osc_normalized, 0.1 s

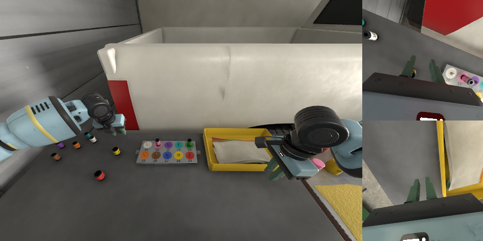R 393 -296 128, -1 1 -100, 100 0 -1, 15. L 618 303 88, 30 4 -95, 13 -99 0, 36. Base. Head 0 40. Camera 201 0 515, 77 0 -64, 0 -100 0

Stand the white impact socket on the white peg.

[0.000, 0.000, 0.000, 0.000, 0.000, 0.000, 0.72, 0.007, 0.139, -0.004, -0.002, 0.005, 0.062, 0.34, 0.000, 0.000, 0.000, 0.000, 0.000]
